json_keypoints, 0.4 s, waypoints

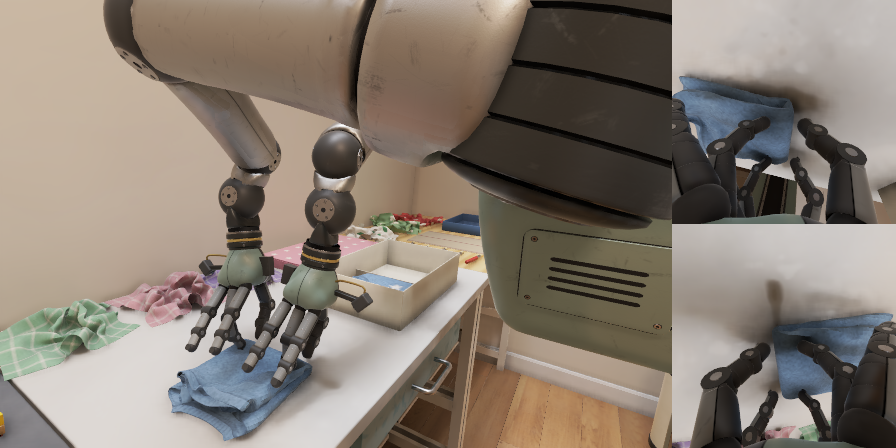R 397 31 34, 9 14 -99, -13 98 13, 31, tips 0 -25 145, 23 100 132, 0 23 147, -23 103 129. L 496 43 38, -21 11 -97, 11 -98 -14, 31, tips 0 25 145, 23 -103 129, 0 -23 147, -23 -102 129. Base. Camera 66 456 352, 54 -82 -19, -83 -55 5
{"right": {"points": [386.0, 14.0, 152.4, 400.2, 6.3, 30.8, 393.6, 56.1, 37.4], "thumb": [0.0, -25.2, 144.9], "index": [23.0, 99.9, 131.6], "middle": [0.0, 23.1, 146.6], "ring": [-23.0, 102.6, 129.2]}, "left": {"points": [521.3, 29.3, 154.7, 498.3, 17.9, 34.7, 492.9, 68.0, 41.8], "thumb": [0.0, 25.1, 145.2], "index": [23.0, -103.0, 128.6], "middle": [0.0, -23.5, 146.5], "ring": [-23.0, -102.2, 129.4]}, "base": [0.0, 0.0, 0.000]}

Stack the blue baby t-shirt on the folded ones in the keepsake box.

{"right": {"points": [386.1, 13.1, 140.8, 400.4, 5.7, 19.2, 393.8, 55.4, 25.9], "thumb": [0.0, -25.4, 144.9], "index": [23.0, 103.0, 128.4], "middle": [0.0, 23.2, 146.5], "ring": [-23.0, 101.9, 129.4]}, "left": {"points": [521.2, 29.8, 143.4, 498.3, 18.3, 23.5, 492.9, 68.3, 30.5], "thumb": [0.0, 24.7, 145.0], "index": [23.0, -102.4, 128.8], "middle": [0.0, -22.8, 145.9], "ring": [-23.0, -102.8, 129.7]}, "base": [0.0, -0.2, 0.000]}
